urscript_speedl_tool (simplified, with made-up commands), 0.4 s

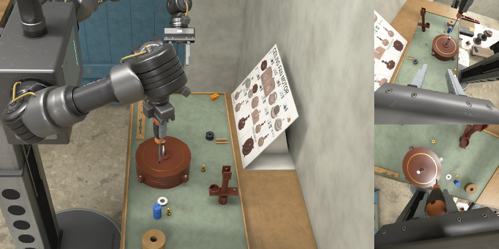R -51 1017 1052, 1 100 -1, 54 -1 -84, 33. L 8 1005 1393, 3 71 -71, -100 0 -5, 46. Base. Camera 1294, 2 69 73, 100 -4 0

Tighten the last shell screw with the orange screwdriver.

right: speedl(in_tool([-0.075, -0.052, 0.018, 0.00, -0.01, -2.10]), a=5)
right: rq_move(254)
left: speedl(in_tool([0.000, 0.000, 0.000, 0.00, 0.00, 0.00]), a=5)
left: rq_move(148)
set_base([0.000, 0.000, 0.000])
